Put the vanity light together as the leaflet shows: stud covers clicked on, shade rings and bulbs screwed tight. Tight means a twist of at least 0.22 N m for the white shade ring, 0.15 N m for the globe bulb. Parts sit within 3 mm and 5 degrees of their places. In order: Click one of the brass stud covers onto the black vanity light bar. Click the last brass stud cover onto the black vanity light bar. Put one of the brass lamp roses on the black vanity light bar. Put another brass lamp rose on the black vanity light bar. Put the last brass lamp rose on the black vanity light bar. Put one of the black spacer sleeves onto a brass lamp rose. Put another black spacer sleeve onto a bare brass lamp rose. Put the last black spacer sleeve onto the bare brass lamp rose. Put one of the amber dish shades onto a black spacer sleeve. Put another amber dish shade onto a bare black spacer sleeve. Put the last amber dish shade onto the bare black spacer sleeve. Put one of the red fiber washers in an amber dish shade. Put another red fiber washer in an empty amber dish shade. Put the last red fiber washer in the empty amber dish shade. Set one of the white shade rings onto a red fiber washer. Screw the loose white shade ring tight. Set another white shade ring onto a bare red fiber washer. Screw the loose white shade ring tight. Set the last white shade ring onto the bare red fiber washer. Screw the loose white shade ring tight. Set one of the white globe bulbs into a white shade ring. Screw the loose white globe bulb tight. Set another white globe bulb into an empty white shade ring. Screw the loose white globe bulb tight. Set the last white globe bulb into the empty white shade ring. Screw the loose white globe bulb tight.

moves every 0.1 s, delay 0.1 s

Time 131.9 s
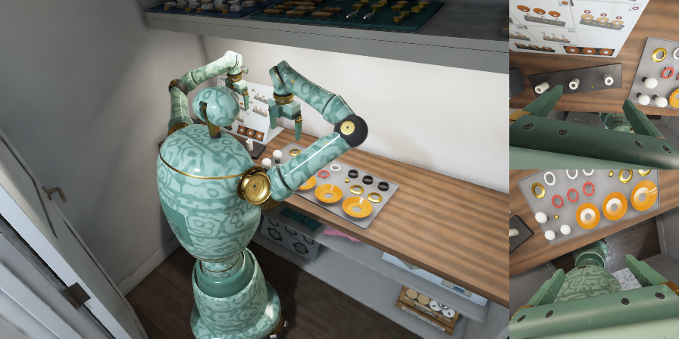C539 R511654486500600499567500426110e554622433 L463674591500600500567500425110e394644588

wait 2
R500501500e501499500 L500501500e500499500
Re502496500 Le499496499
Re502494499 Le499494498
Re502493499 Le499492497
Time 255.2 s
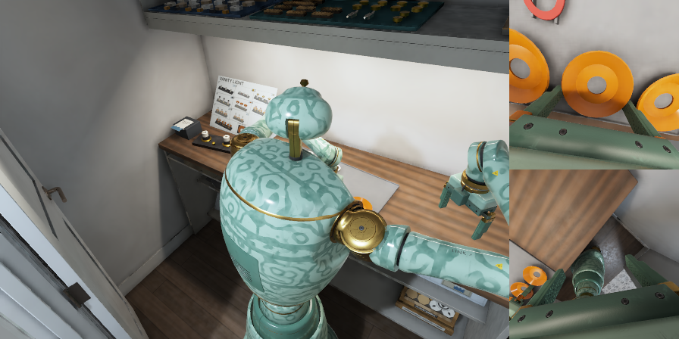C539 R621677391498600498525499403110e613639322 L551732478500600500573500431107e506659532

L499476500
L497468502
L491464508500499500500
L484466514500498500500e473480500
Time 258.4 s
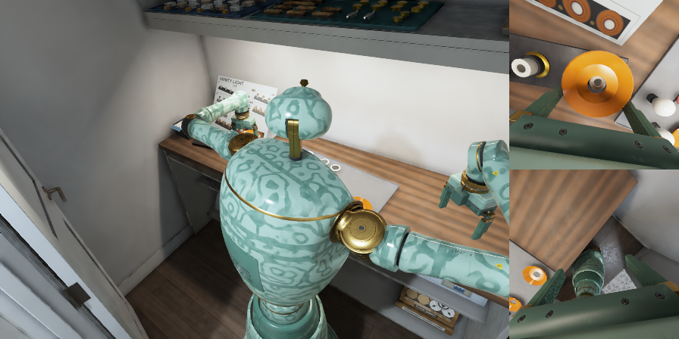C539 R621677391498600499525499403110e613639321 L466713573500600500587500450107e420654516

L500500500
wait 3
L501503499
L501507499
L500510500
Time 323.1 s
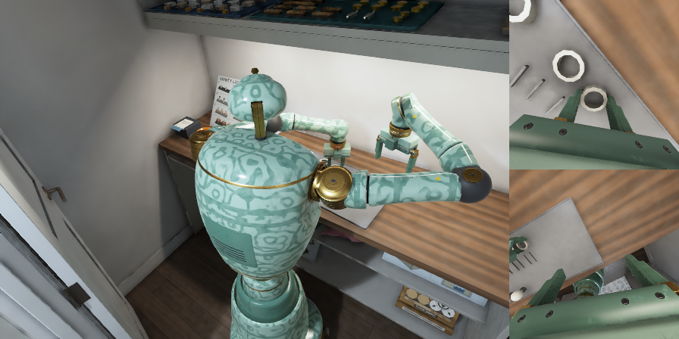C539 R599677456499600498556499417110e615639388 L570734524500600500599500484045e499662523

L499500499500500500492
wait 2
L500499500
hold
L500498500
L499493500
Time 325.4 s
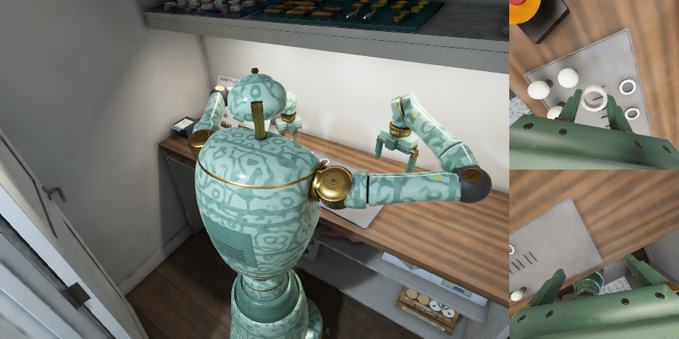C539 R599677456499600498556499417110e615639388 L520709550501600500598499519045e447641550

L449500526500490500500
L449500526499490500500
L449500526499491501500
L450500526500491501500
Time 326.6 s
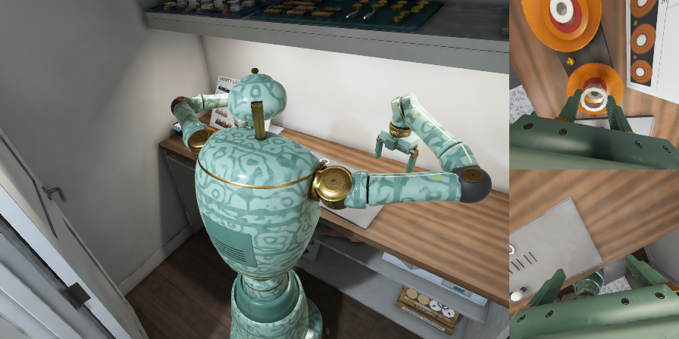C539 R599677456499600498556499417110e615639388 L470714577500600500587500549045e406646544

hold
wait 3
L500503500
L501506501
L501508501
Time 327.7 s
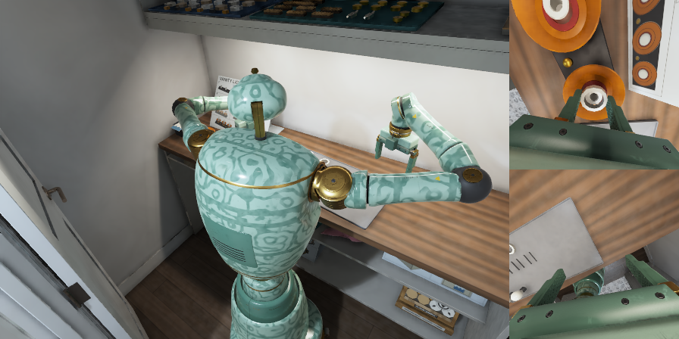C539 R599677456499600498556499417110e615639388 L470719577500600500587500549045e406648544

L500504500
hold
hold
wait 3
L500501500500522500500
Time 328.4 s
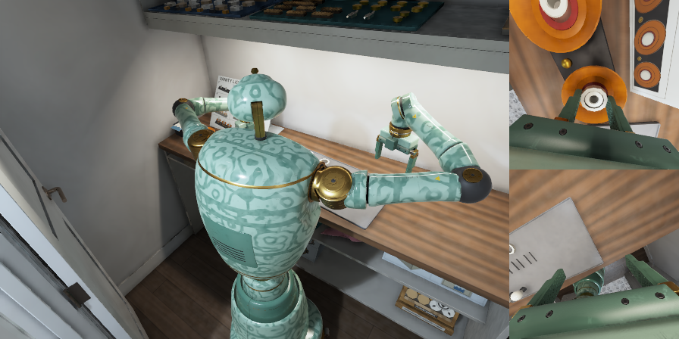C539 R599677456499600498556499417110e615639388 L470720577500600500587500549045e407649544

L500501500500544499500e500502500
L500501500500553499500
L500501500500554499500
L500501500500553499500
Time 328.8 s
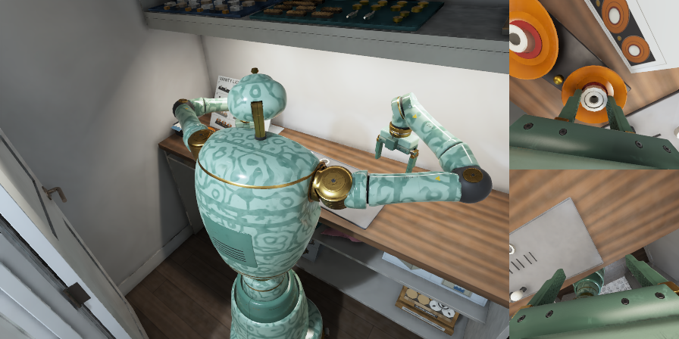C539 R599677456499600498556499417110e615639388 L470720577500600500599500490045e407649544

L500501500500554499500
L500501500500554499500
L500501500499554499500
L500501500499554499500
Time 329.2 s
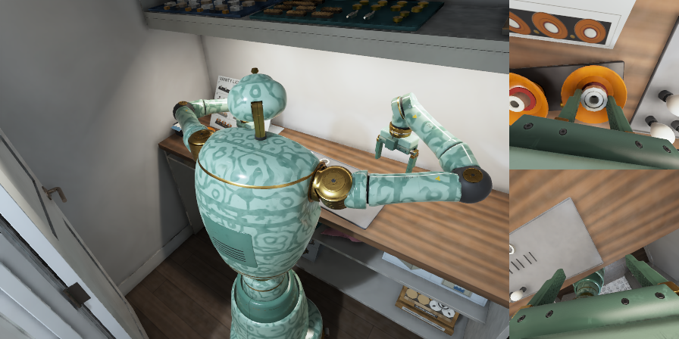C539 R599677456499600498556499417110e615639388 L470720577499600501563501422045e406652544

L500501500499554499500e500503500
L500501500499554499500
L500501500499554499500
L499501501499554499500
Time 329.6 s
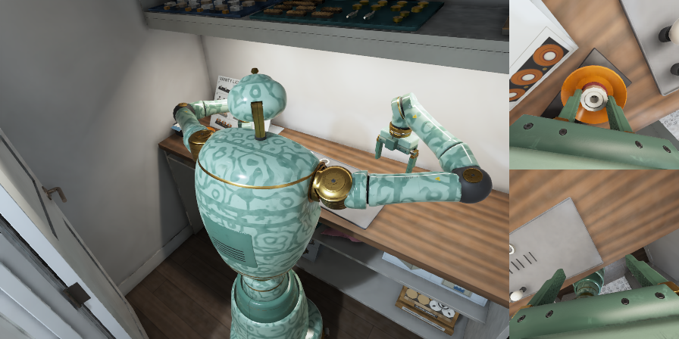C539 R599677456499600498556499417110e615639388 L470720577500600501489501401045e406654544

L500500501499554499500
L500500501499554499500
L500500501499554500500
L500500501500554500500e501502500
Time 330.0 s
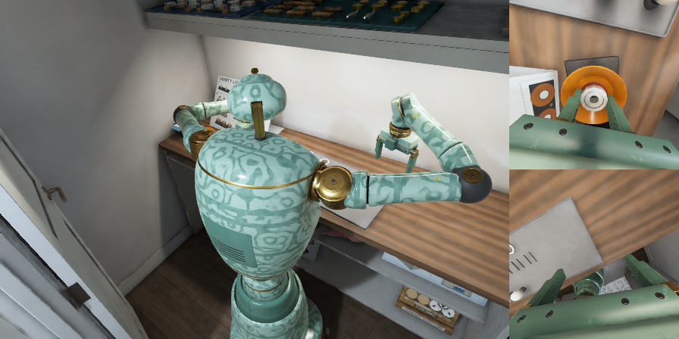C539 R599677456499600498556499417110e615639388 L470720577500600500422500438045e405657544

L500500501500554500500
L500500501500554500500
L500500501500554500500
L500500502500555499500
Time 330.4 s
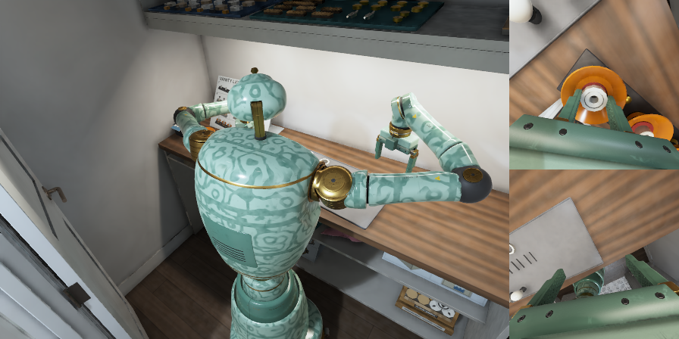C539 R599677456499600498556499417110e615638388 L470720577500600500401500512045e405658544

L501500502500555499500
L501500502500554500500
L501500501500554499500e500502500
L501500501500554499500
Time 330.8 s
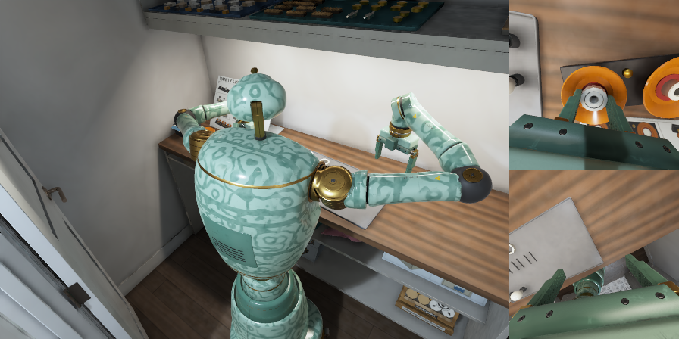C539 R599677456499600498556499417110e615638388 L470721577500600500440500580045e406661543

L501500501500550499510
L501500501500532499509
hold
L500499500499502500500
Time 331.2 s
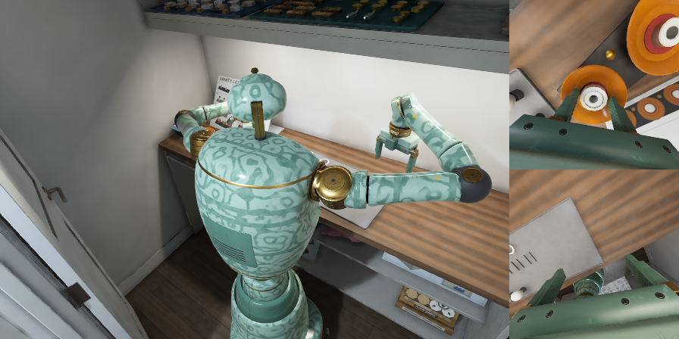C539 R599677456499600498556499417110e615639388 L470721577500600500493500600054e405662543

L500499499500497500500
L500499499500478500500
L500499499500458500500
L500499499500449500500
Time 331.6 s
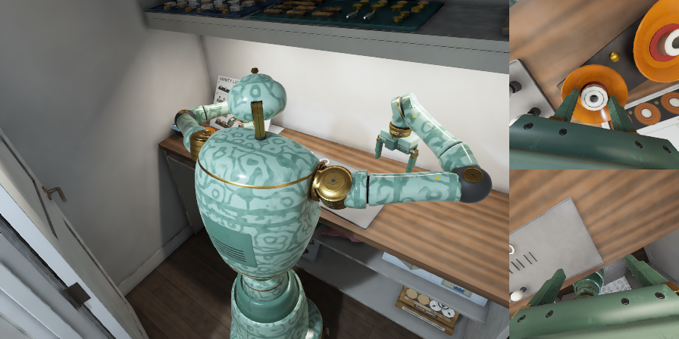C539 R599677456499600498556499417110e615639388 L470721577500600500472500596054e406662543

L500499499500447500500
L500500499500447501500
L500500500500447501500
L500500500500447500500e500492501
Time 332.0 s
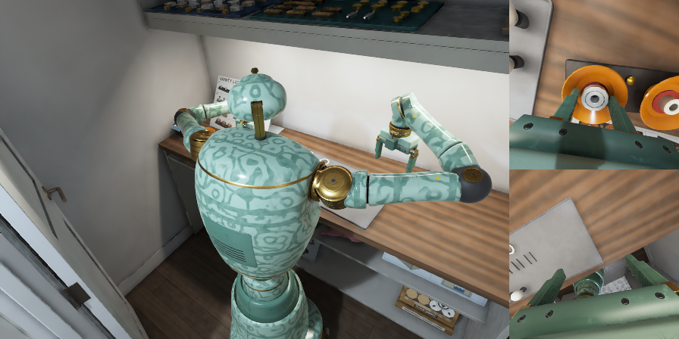C539 R599677456499600498556499417110e615639388 L470721577500600500412500548054e406660543

L499499500500447500500
L499499499500448500500
L500500499500447500500
L500499500500447501500
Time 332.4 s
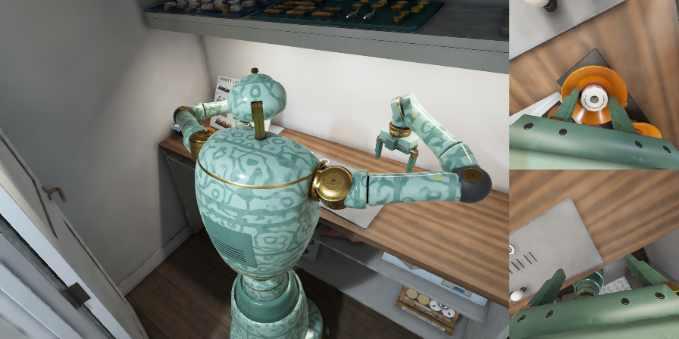C539 R599677456499600498556499417110e615639388 L470721577500600500404501472054e405657544

L500499500499447501500
L500500499500447500500
L500500499500447500500
L499499500500447501500
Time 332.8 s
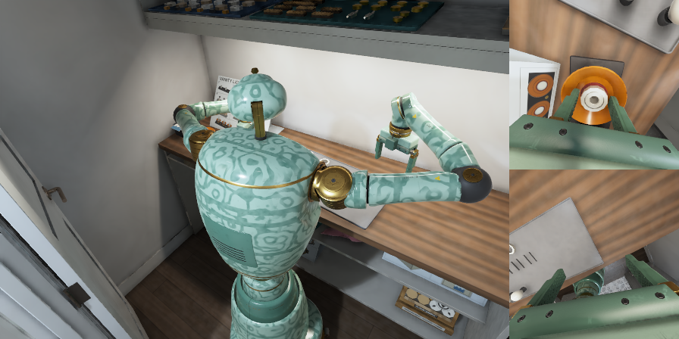C539 R599677456499600498556499417110e615639388 L470721577500600500452500412054e406656544

L500499500500447501500
L500500499500447500500e501492501
L500500499500447500500
L499499500500447500500
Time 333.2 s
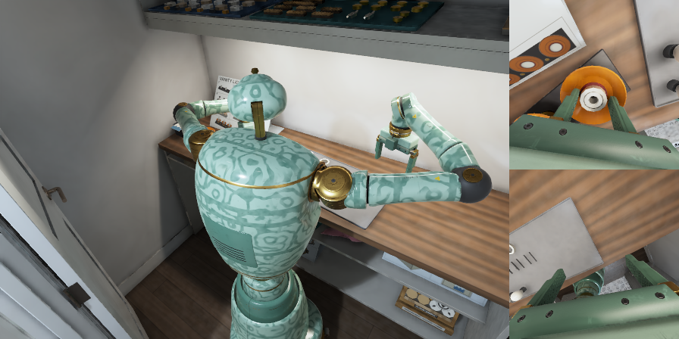C539 R599677456499600498556499417110e615639388 L470721577500600500528500404054e406653544

L499499500500448500500
L499500500500448500500
L500500499499447501500
L501499500500447501500
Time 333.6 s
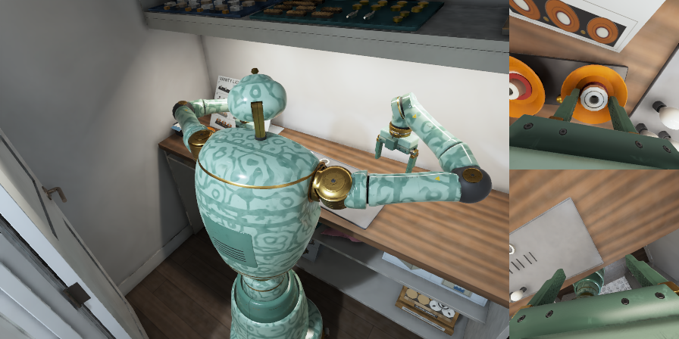C539 R599677456499600498556499417110e615639388 L470721577500600500588500452054e406652544

L500500500500451500500
L499499499500469500500
L499499499500488500500
hold
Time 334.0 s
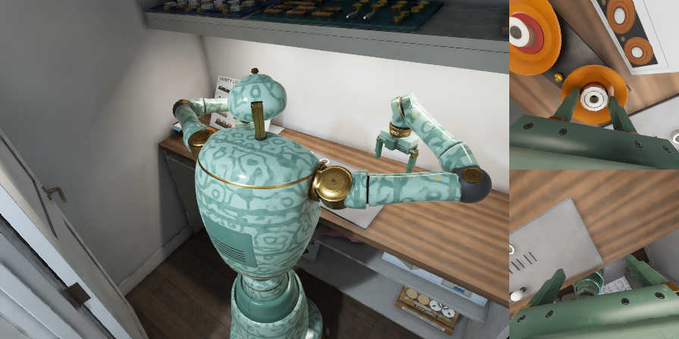C539 R599677456499600498556499417110e615639388 L470720577500600500600500507054e406650544

L500500500500501500485
hold
hold
hold
L500500500500503500491
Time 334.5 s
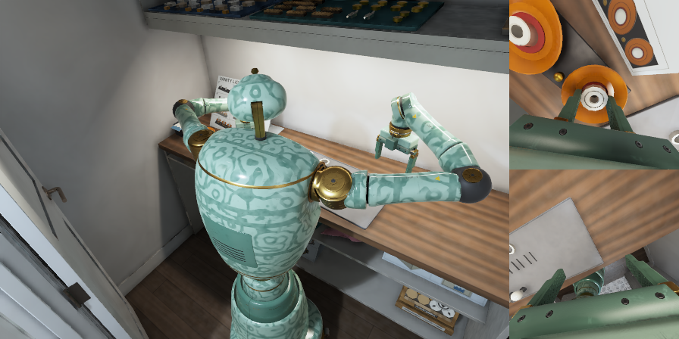C539 R599677456499600498556499417110e615639388 L470720577500600500600500507045e406650544

L500500500500522499500
L500500500500542499500e500501500
L500500500500552499500
L500500500500554499500
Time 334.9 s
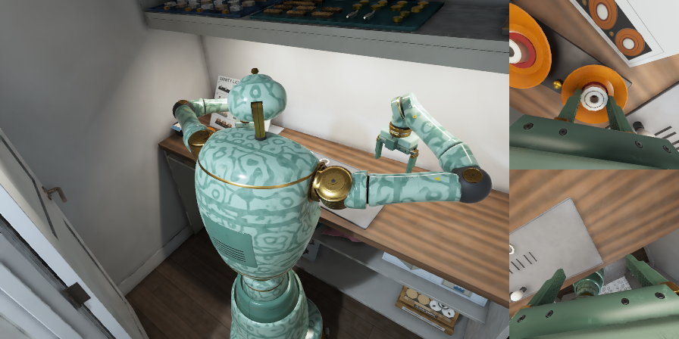C539 R599677456499600498556499417110e615639388 L470720577500600500597500476045e406650544

L501500500500553499500
L501500500500553499500
L501500499499554499500
L501500499499554499500
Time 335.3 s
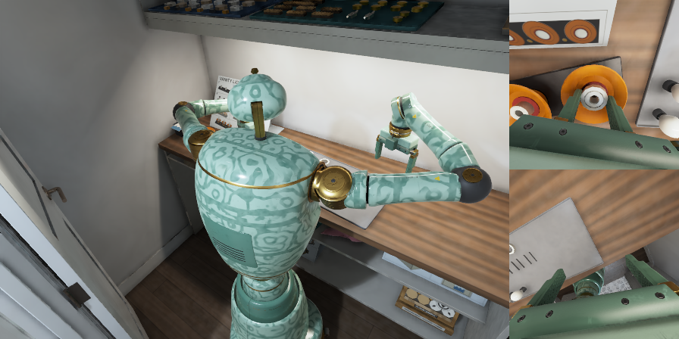C539 R599677456499600498556499417110e615639388 L470721577499600501551501414045e406653544

L501500499499553499500
L501500499499553499500e500502500
L501500499499554499500
L501500499499554499500
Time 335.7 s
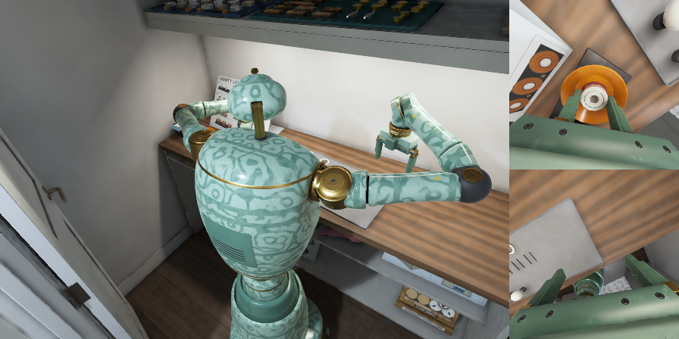C539 R599677456499600498556499417110e615639388 L470721577500600501484501401045e406655544

L501500499499553500500
L501500499500553500500
L501500499500554500500
L501500499500554500500
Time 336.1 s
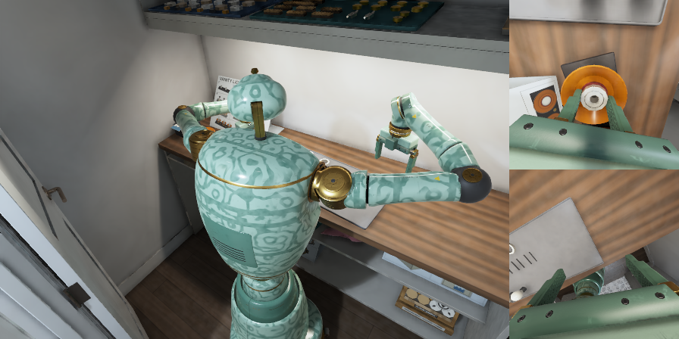C539 R599677456499600498556499417110e615639388 L470721577500600500413500450045e405657544

L501500499500553500500
L501500499500554500500e501502500
L501500499500554500500
L501500499500553500500
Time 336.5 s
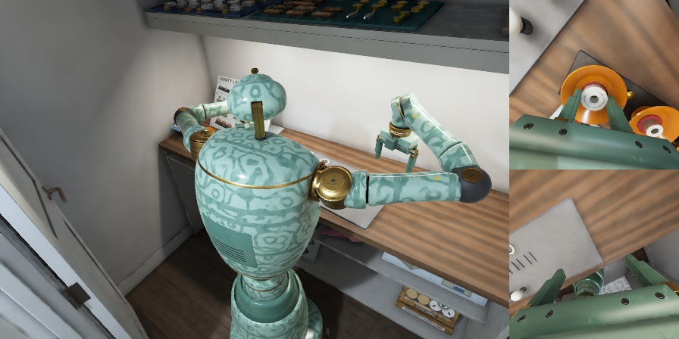C539 R599677456499600498556499417110e615639388 L470721577500600500404500528045e405659544

L501500499500553499500
L501500499500554499500
L500500499500554500500
L500500499499550500500
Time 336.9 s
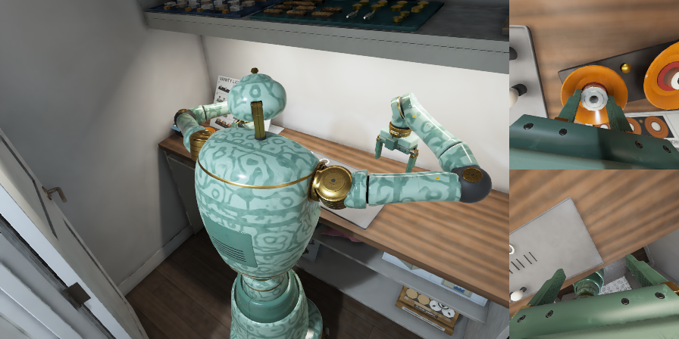C539 R599677456499600498556499417110e615639388 L470721577500600500452500588045e405661543

L500499499499532500500
hold
L501499500500502500500
hold
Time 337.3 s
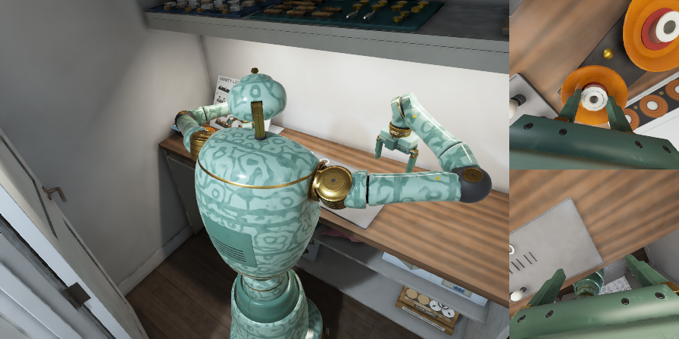C539 R599677456499600498556499417110e615639388 L470721577500600500498500600045e406663543

hold
L500499499499499500510
L500499499499499500508
L500500500500496500500
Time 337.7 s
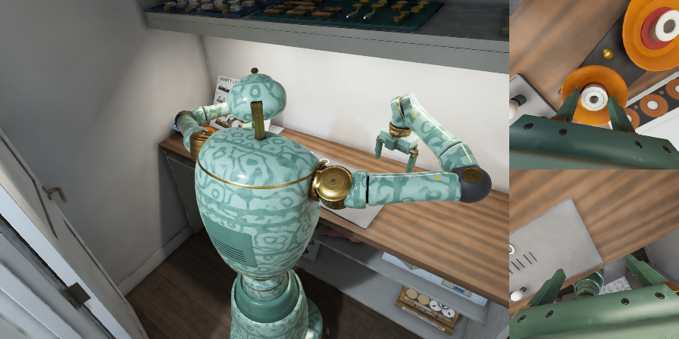C539 R599677456499600498556499417110e615639388 L470721577500600500498500600055e406663543

L499500500500478500500
L499500500500459500500e500494501
L499499500500449500500
L500499500500447500500
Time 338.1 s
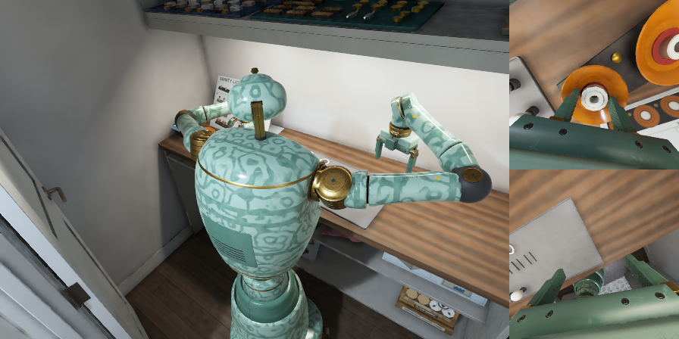C539 R599677456499600498556499417110e615639388 L470721577500600500467500595053e406661543

L500500499500447500500
L500500499500447501500
L500500499500447501500
L500499500500448500500
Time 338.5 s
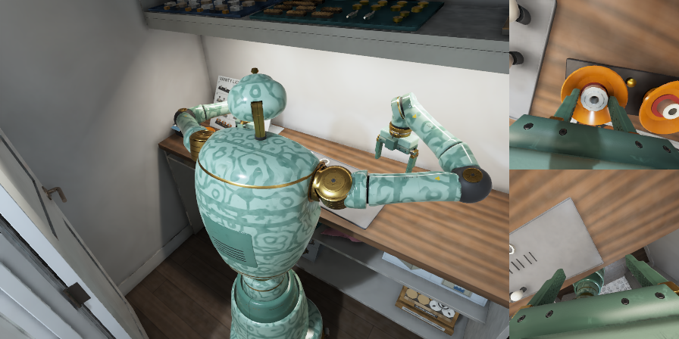C539 R599677456499600498556499417110e615639388 L470721577500600500410500544053e405660543

L499499500500447500500e500492501
L499500500500447501500
L500499500500447501500
L500499499500447500500
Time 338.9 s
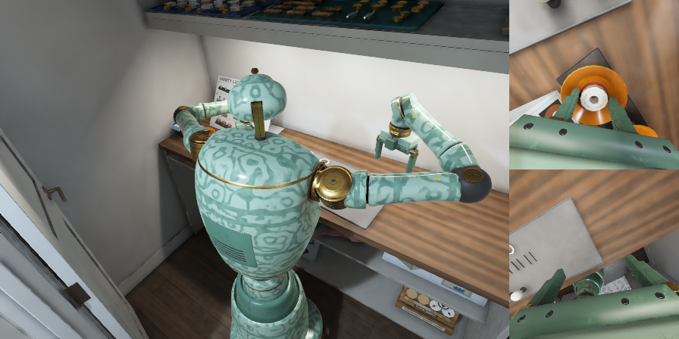C539 R599677456499600498556499417110e615639388 L470721577500600500405500467053e406657544

L500499499500447500500
L500500499500447500500
L500500500500447501500
L500499500500447500500
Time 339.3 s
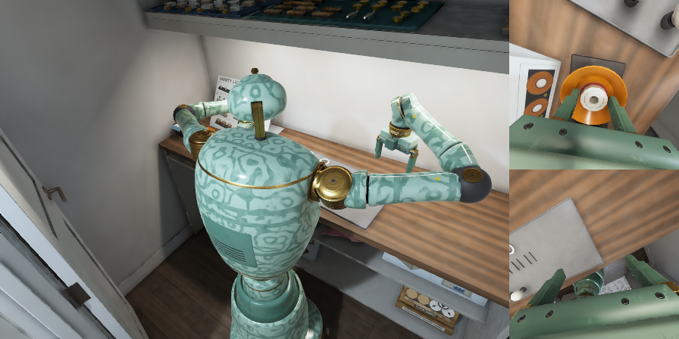C539 R599677456499600498556499417110e615639388 L470721577500600500456500410053e406656544

L500500499500448500500
L499500499499448500500e502493501
L499499500499447500500
L500499500500447500500
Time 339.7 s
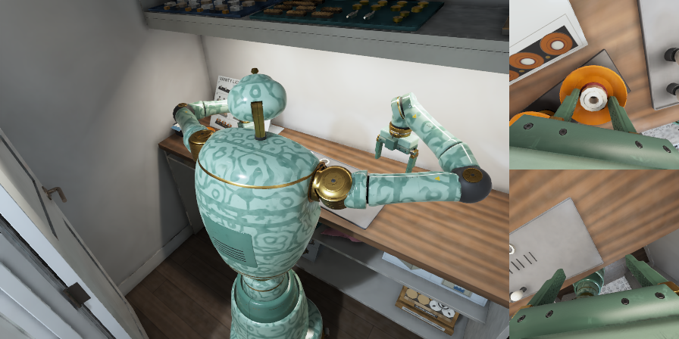C539 R599677456499600498556499417110e615639388 L470721577500600500532500405053e406653544

L500500499500447501500
L500499500500447501500
L500500500500447500500
L500499500500451500500
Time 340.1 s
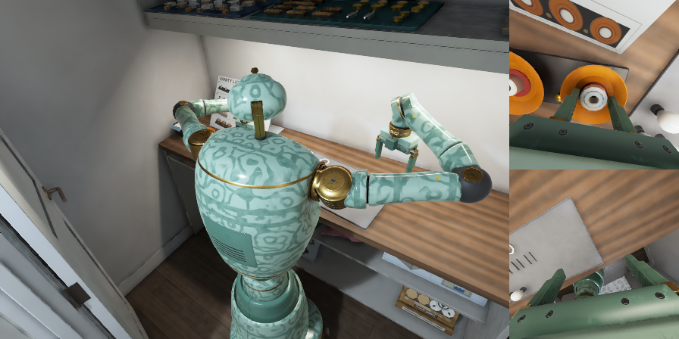C539 R599677456499600498556499417110e615639388 L470721577500600500590500456053e406651544

L499499499500469500500
L499500499500489500500
L499500500
L500500500500500500485
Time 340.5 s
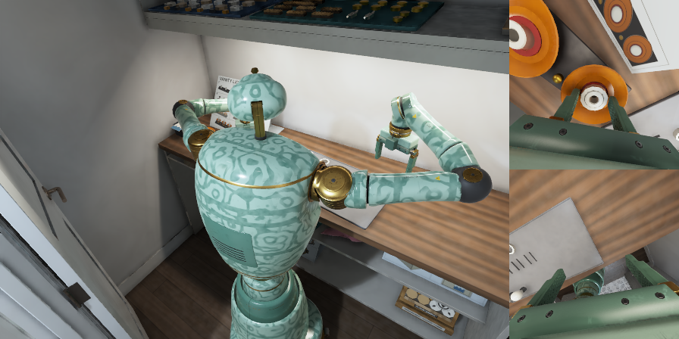C539 R599677456499600498556499417110e615639388 L470721577500600500600500502053e406651544

hold
hold
hold
L500499500500504500492
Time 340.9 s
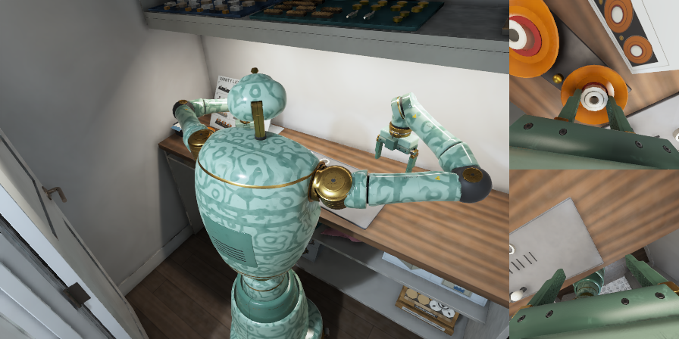C539 R599677456499600498556499417110e615639388 L470721577500600500600500502045e406651544

L500499500500522500500
L500499500500542500500e500501500
L500499500500551500500
L500499500500552499500
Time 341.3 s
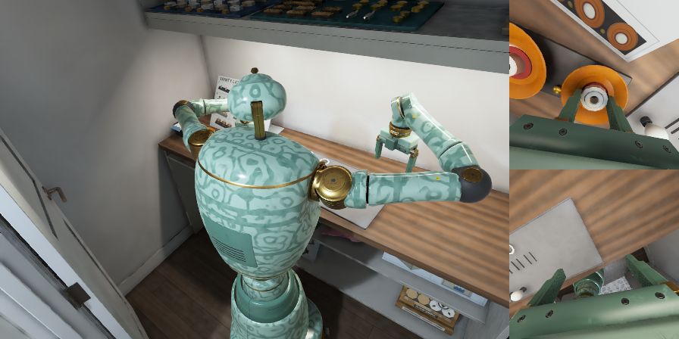C539 R599677456499600498556499417110e615639388 L470721577500600500592500462045e406651544

L500499500500553499500
L500499500500553499500
L500499499500553499500
L501499499500553499500
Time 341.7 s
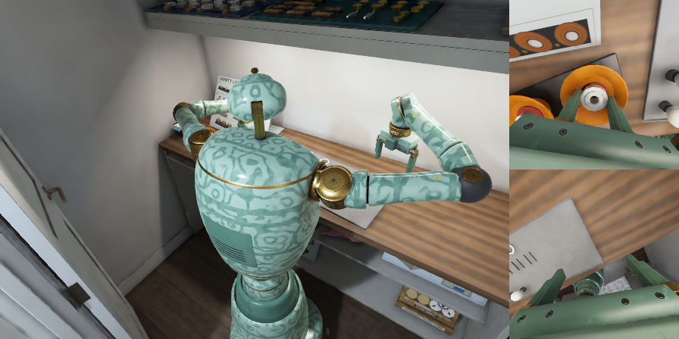C539 R599677456499600498556499417110e615639388 L470721577500600500538501408045e406653544

L501499499499553499500e500501500
L501499499499553500500
L501499499500553500500
L500499499500553500500
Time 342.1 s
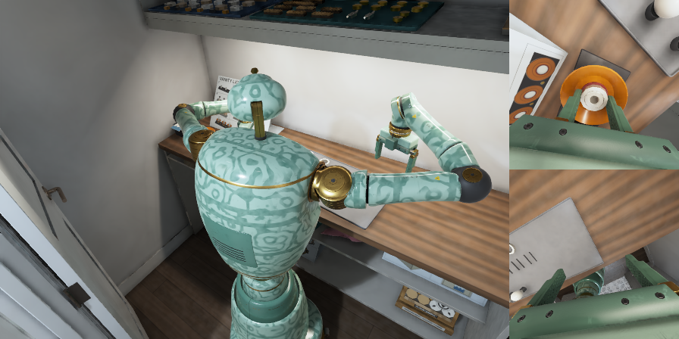C539 R599677456499600498556499417110e615639388 L470721577500600500462500407045e406655544

L500499499499553499500
L500499499499553499500
L501499499500553500500
L501499499500553499500
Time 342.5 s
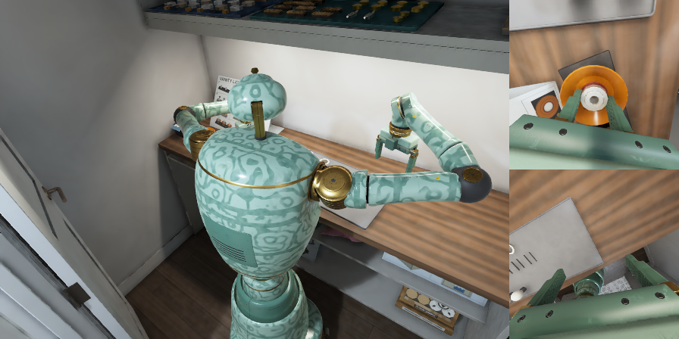C539 R599677456499600498556499417110e615639388 L470721577500600500408500462045e406657544

L501499499500553499500e500502500
L500499499500553499500
L500499499500552499500
L500499499500553499500
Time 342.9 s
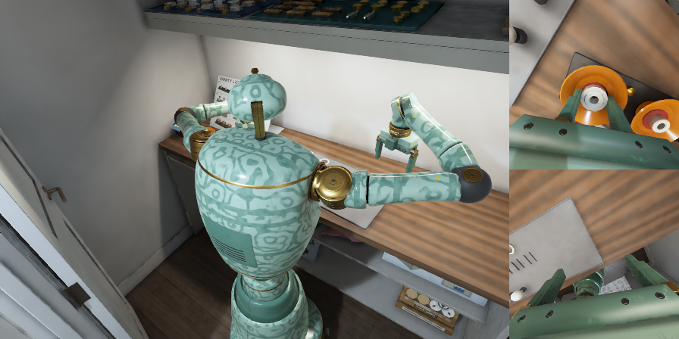C539 R599677456499600498556499417110e615639388 L470721577499600500407499538045e406659544

L500499499500553499500
L500499499499553499500
L500499499499553499500
L500499499499550499500e499502499
